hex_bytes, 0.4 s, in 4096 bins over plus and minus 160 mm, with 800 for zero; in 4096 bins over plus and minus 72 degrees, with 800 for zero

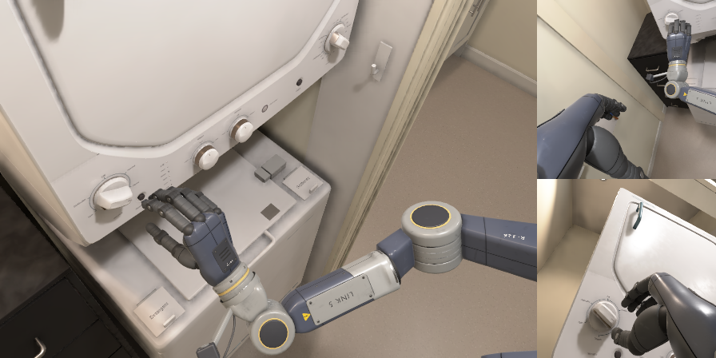R -135 559 319, -84 10 53, 5 -96 27, 33, tips 16 22 124, 19 71 126, 4 70 126, -12 67 121, -28 68 110. L 213 420 60, 0 100 0, 100 0 3, 96, tips 15 12 123, 21 -106 124, 4 -106 125, -13 -107 122, -28 -104 102. Camera 1913, 5 82 57, 100 -6 0

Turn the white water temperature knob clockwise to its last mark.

45E7877A27BE76B5F34D17F878880180587A8008008867FF7FC89880880988B7FF81E7FB802800800801000800800800800800800800800800800800800800800800
